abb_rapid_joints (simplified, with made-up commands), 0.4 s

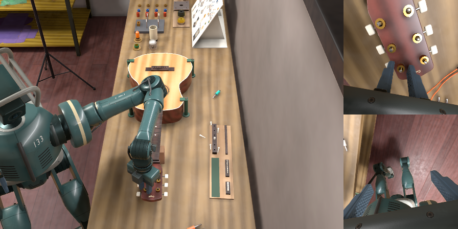R joints 155 34 -111 98 -36 102 -120, 324 -140 1132, 0 0 -100, 0 -100 0, 110. L joints -31 111 40 117 -71 88 153, 374 342 905, 0 0 -100, 91 42 0, 25. Torso joints 245. Base. Camera 1218 15 2132, -64 34 -69, 48 88 -2
T_ROB_R: MoveAbsJ [155.2,33.7,-110.9,98.1,-35.8,102.1,-119.9], v10, fine, tool0;
T_ROB_R: g_MoveTo 110.0;
T_ROB_L: MoveAbsJ [-31.0,111.0,39.7,116.6,-71.1,87.9,153.4], v10, fine, tool0;
T_ROB_L: g_MoveTo 25.2;
Set_torso [244.9];
Set_base [0.0,0.0,0.0];

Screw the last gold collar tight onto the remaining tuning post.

T_ROB_R: MoveAbsJ [155.3,33.6,-110.9,97.9,-35.7,102.3,-119.9], v10, fine, tool0;
T_ROB_L: MoveAbsJ [-32.6,110.3,42.0,116.5,-71.6,88.9,122.3], v30, fine, tool0;
T_ROB_L: g_MoveTo 8.2;
Set_torso [243.8];
